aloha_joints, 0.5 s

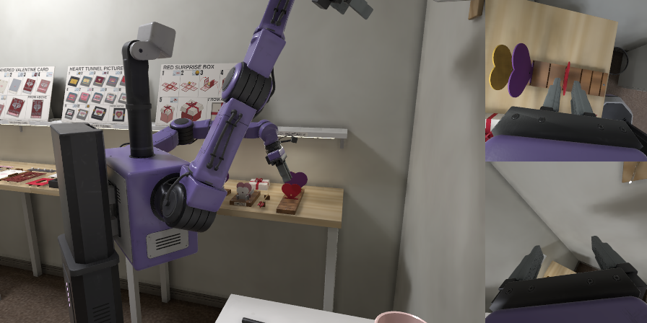R joints 156 14 72 27 68 104 0, 547 -277 673, 89 -11 -44, -25 -93 -27, 94. L joints 109 27 72 67 94 75 -37, 668 101 107, 26 -33 -91, -78 -62 0, 24. Torso joints 562. Base. Camera -241 -913 496, 55 80 -23, 83 -56 0
[1.899, 0.465, 1.257, 1.170, 1.647, 1.316, -0.642, 0.25, 2.729, 0.253, 1.261, 0.469, 1.181, 1.813, -0.003, 1.00, 0.562, 0.000, 0.000, 0.000]

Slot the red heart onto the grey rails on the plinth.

[1.894, 0.466, 1.257, 1.173, 1.645, 1.308, -0.637, 0.25, 2.729, 0.253, 1.261, 0.470, 1.181, 1.813, -0.002, 1.00, 0.562, 0.000, 0.000, 0.000]
